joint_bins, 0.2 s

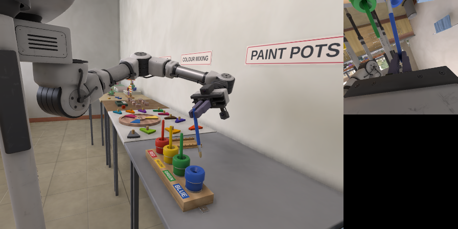R joints -24 109 100 97 4 94 -65, 514 -258 1011, -92 -18 -35, 12 -98 18, 9. Torso joints 559. Base. Camera 97 -594 1130, 67 70 -23, 73 -68 5

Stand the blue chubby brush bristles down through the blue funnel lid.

129 130 130 138 115 108 107 15 128 128 128 128
